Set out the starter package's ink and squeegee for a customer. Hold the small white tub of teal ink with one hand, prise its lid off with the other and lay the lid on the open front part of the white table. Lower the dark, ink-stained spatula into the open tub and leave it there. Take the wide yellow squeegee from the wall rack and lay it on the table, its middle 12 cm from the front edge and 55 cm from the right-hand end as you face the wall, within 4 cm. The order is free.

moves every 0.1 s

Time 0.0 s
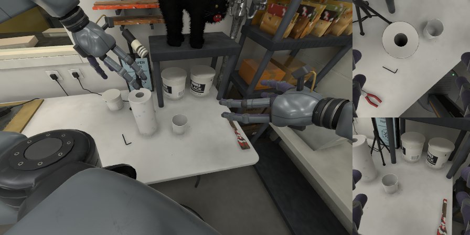C549 R555569330462548579588491547151t522413676i522587676m478587676r478413676e619605205 L448565357525594523585490448151t522588676i522412676m478412676r478588676e367534263 E535548

hold
E498492
E493473
E489457
E489458
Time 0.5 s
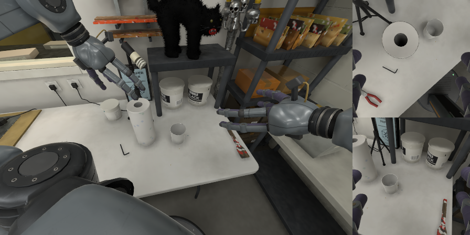C544 R553571330460548578587491549151t522413676i522587676m478587676r478413676e620607207 L445567355525594524586490449151t522588676i522412676m478412676r478588676e366536259 E534543

hold
hold
hold
hold
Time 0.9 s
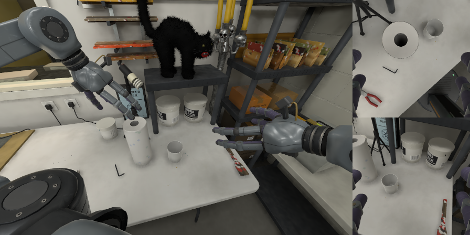C539 R550574330459548578586491551151t522413676i522587676m478587676r478413676e620609209 L442569353524594525587490452151t522588676i522412676m478412676r478588676e365538255 E532538

hold
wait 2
R500498500 L500498500
R500492500e500492500 L500492500e500492500
R500484500e500483499 L500484500e500483500
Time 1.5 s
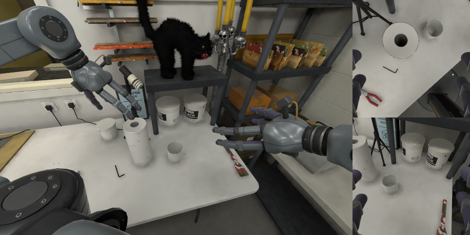C539 R550573330458548578586492551151t522413676i522587676m478587676r478413676e620610209 L442569353524594525587490452151t522588676i522412676m478412676r478588676e365539255 E532538

R500477499e500478500 L500478499e500478500
R500475499e501477503 L500475499e500478501
R500476500e501478503 L500476500e500479501
R500479500e500480501 L500479500e500480501
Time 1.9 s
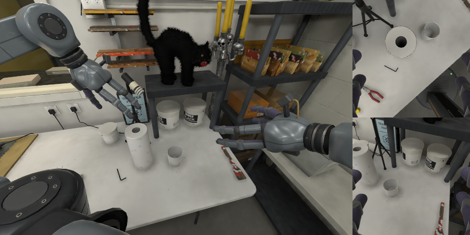C539 R550572330459548577586491551151t522413676i522587676m478587676r478413676e620610210 L442568353524594525587490452151t522588676i522412676m478412676r478588676e365539255 E532538

R500482500e499481498 L501482500e500480500
R500488500e499484495 L501488500e500482498
hold
hold
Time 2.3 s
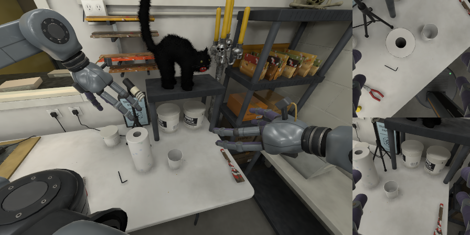C539 R550574330459548577586491551151t522413676i522587676m478587676r478413676e620609209 L442570353524594525587490452151t522588676i522412676m478412676r478588676e365538255 E532538

hold
hold
hold
L491505509502501496500t500493500i500507500m500507500r500493500
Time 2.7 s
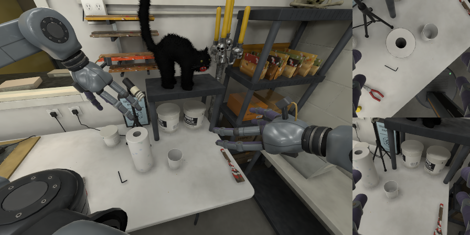C539 R550574330459548577586491551151t522413676i522587676m478587676r478413676e620609209 L441570353525594525587490451151t522587676i522413676m478413676r478587676e365538255 E532538

L482512520504501491500t500488500i500512500m500512500r500488500
L475518530504501486500t500489500i500512500m500512500r500488500
L470522536503501483500t500498501i500505502m500505502r500495502
L467525538503500483500t500484503i500526503m500526503r500474503
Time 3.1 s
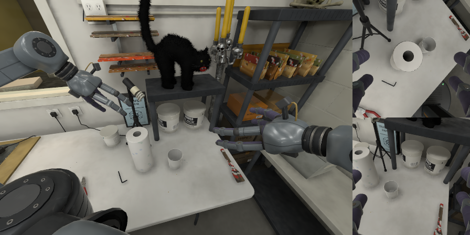C539 R550574330459548577586491551151t522413676i522587676m478587676r478413676e620609209 L431578367545584529582473449132t522577677i522425677m478425677r478575677e364545251 E532538

L467526536503498484500t500501499i500502499m500502499r500498499
L468527534502496485500t500501499
L468529532502494486500t500499499i500501499m500501499r500499499
L467531529502490488500t500500499i500494499m500494499r500506499e499520503
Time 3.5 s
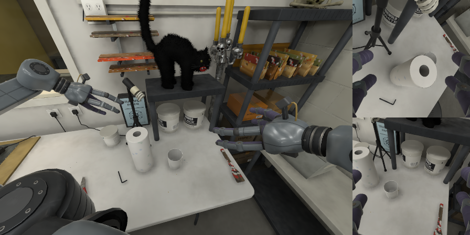C539 R550574330459548577586491551151t522413676i522587676m478587676r478413676e620609209 L416590382561571534577456454119t522571677i522433677m478433677r478567677e363554254 E532538

L467531526503486490500e500519497
L470530521504484493500e501515491
L474527516504482496500e502511485
L477524511504481499500
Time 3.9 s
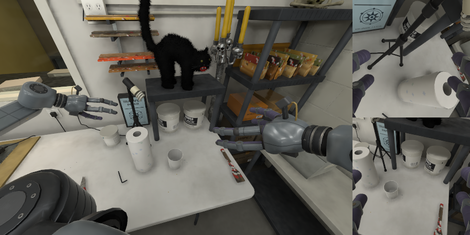C539 R550574330459548577586491551151t522413676i522587676m478587676r478413676e620609209 L403603392557563552582450471128t522573676i522426676m478426676r478574676e364561252 E532538

L481522508505481502500
L483521506504481503500
L484520504503481503500
L485519504503481504500
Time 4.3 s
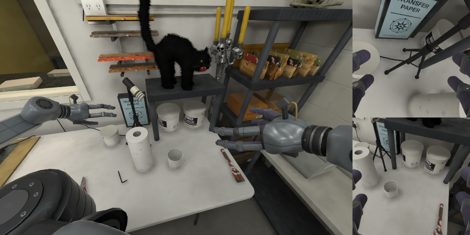C539 R550574330459548577586491551151t522413676i522587676m478587676r478413676e620609209 L394613395537562569589455493128t522573676i522426676m478426676r478574676e364560245 E532538

L486519504502481504500
L486519505502482505500
L486519505502483505500e501460514
L491514503502488503500e502467515
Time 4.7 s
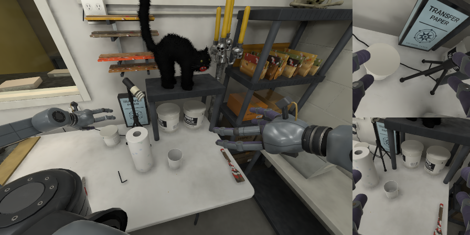C539 R550573330459548578586491551151t522413676i522587676m478587676r478413676e620609209 L387621398513561578591461516128t522573676i522426676m478426676r478574676e365546247 E532538

L495509500502494502500e502477511
L498506499501497502500e502480510
L497506499501497502500
L496507500501497503500
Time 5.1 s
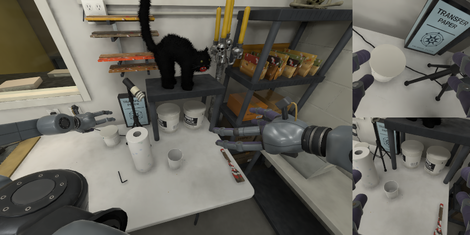C539 R550574330459548578586491551151t522413676i522587676m478587676r478413676e620609209 L385625398507560580591463520128t522574676i522426676m478426676r478574676e366537252 E532538

L497507501501497502500
L499507500501497501500
L498506500501497502500e516460532
L497507500501497502500e517464534
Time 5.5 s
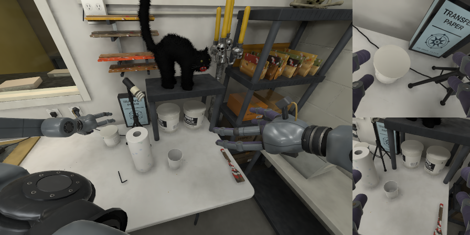C539 R550574330459548578586491551151t522413676i522587676m478587676r478413676e620609209 L384627398502559581591465523128t522574676i522426676m478426676r478574676e371520264 E532538

L498512499502497503500e517472536
L497521497504496505500e513485538
L495529495505496508500e508499537
L493532494506496510500e503510535
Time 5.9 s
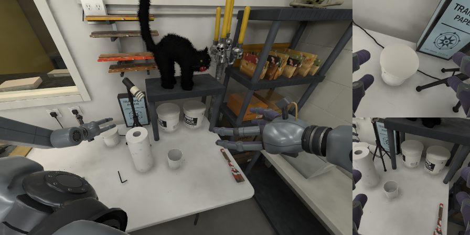C539 R550574330459548578586491551151t522413676i522587676m478587676r478413676e620609209 L382637397493554584592472526128t522574676i522426676m478426676r478574676e376514279 E532538

L495538491508498512500e498524535
L498544487509501515500e494537535
L501546485509503516500
L503543485509504515500
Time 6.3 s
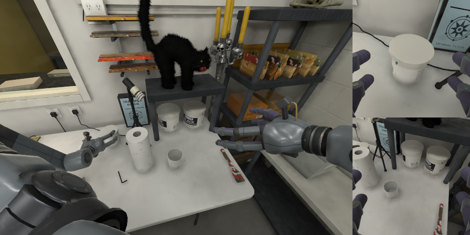C539 R550574330459548577586491551151t522413676i522587676m478587676r478413676e620609209 L381656391485540590597489521128t522574676i522426676m478426676r478574676e374528294 E532538

L503535488508504513500
L503525491506503510500
L502513495504502506500
L501504498
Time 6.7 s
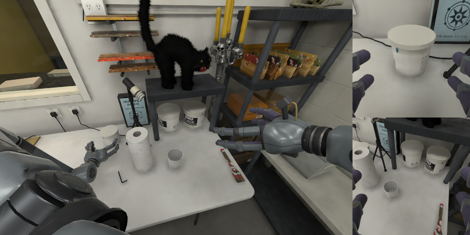C539 R550574330459548577586491551151t522413676i522587676m478587676r478413676e620609209 L382665388484531594599500516128t522574676i522426676m478426676r478574676e374543302 E532538

hold
hold
hold
hold
L498507509499499500500
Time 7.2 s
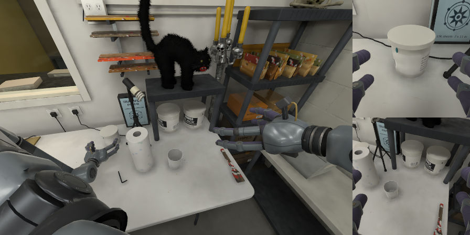C539 R550574330459548577586491551151t522413676i522587676m478587676r478413676e620609209 L382665388484531594599500517128t522574676i522426676m478426676r478574676e374543302 E532538

L497516519
L496523527498500499500
L494525532
L494522533498500499500
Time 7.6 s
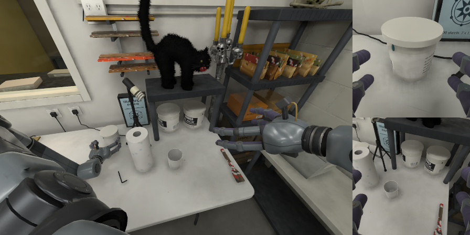C539 R550574330459548577586491551151t522413676i522587676m478587676r478413676e620609209 L380674400484532593599500517128t522574676i522426676m478426676r478574676e375553306 E532538

L495518532
L495512531
L495508528499499500500
L496506523
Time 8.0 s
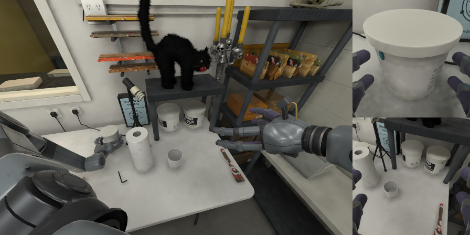C539 R550574330459548577586491551151t522413676i522587676m478587676r478413676e620609209 L378681413484534593598500517128t522574676i522426676m478426676r478574676e377562309 E532538

L497503517
L499501508
hold
hold
